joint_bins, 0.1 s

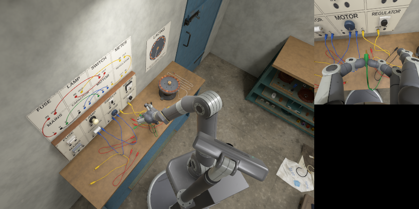R joints 5 19 20 140 -12 -20 104, 547 176 1070, 56 33 -76, 41 -91 -9, 4, tips 0 -15 159, 30 94 177, 0 12 162, -30 94 176. Torso joints 886. Base. Camera -119 443 2381, 47 -26 -85, -38 -92 7

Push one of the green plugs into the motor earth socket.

110 132 120 128 144 122 123 0 128 127 128 128 128 128 128 129 129 128 129 128 128 128 128 128
